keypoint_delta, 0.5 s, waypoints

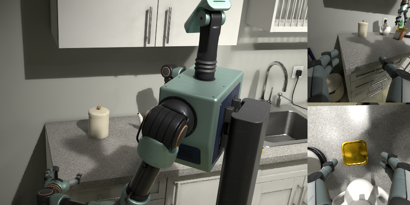R 145 796 1763, 10 96 -26, -93 0 -37, 103, tips 0 -61 146, 12 60 147, -12 59 147. L -296 864 1293, 5 17 98, 100 0 -5, 98, tips 0 58 145, 12 -57 147, -12 -57 147. Camera 950, 3 38 93, 100 -7 0

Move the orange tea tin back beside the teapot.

R446484448497499464472500527t500500500i500500500m500500500 L500500500504500500495500500t500500500i500500500m500500500
